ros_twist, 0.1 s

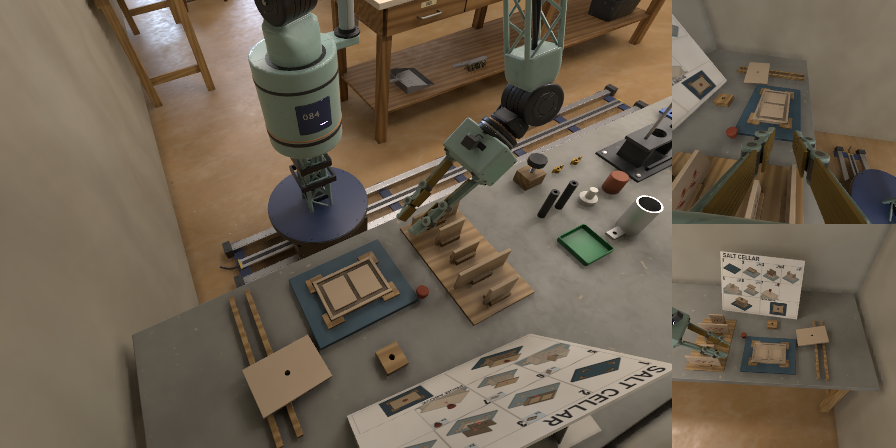R 714 9 910, 3 -76 -65, -100 -2 -2, 36. Camera 1120 -336 1575, -57 21 -79, 43 90 -7

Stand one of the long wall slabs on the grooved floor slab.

twist: {linear: {x: -0.051, y: 0.201, z: 0.035}, angular: {x: 0.02, y: 0.00, z: 0.02}}
gripper: {position: 0.036}
